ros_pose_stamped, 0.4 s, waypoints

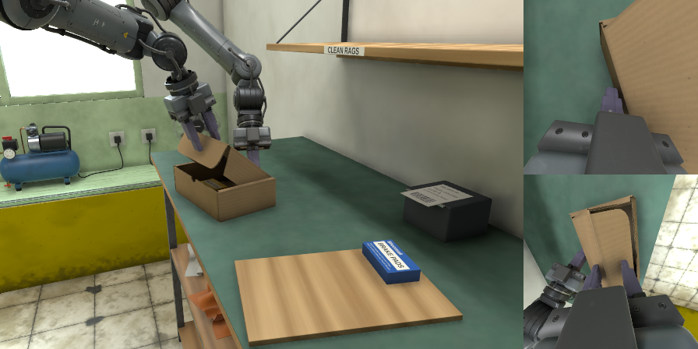R 223 -28 157, 34 0 -94, -94 1 -34, 38. L 356 -23 43, -22 -46 -86, -90 44 -1, 0. Base. Camera -169 -836 378, 53 79 -32, 83 -56 -1
right_pose: {position: {x: 0.2227, y: -0.0277, z: 0.1570}, orientation: {x: -0.694, y: 0.699, z: -0.123, w: 0.121}}
right_gripper: {position: 0.0379}
left_pose: {position: {x: 0.3558, y: -0.0227, z: 0.0431}, orientation: {x: 0.509, y: -0.819, z: 0.143, w: 0.224}}
left_gripper: {position: 0.0000}
base: {forward: 0.0000, left: 0.0000, turn_left: 0.000}

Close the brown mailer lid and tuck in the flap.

right_pose: {position: {x: 0.2209, y: -0.0290, z: 0.1245}, orientation: {x: -0.678, y: 0.685, z: -0.191, w: 0.186}}
right_gripper: {position: 0.0330}
left_pose: {position: {x: 0.3534, y: -0.0230, z: 0.0430}, orientation: {x: 0.507, y: -0.819, z: 0.142, w: 0.228}}
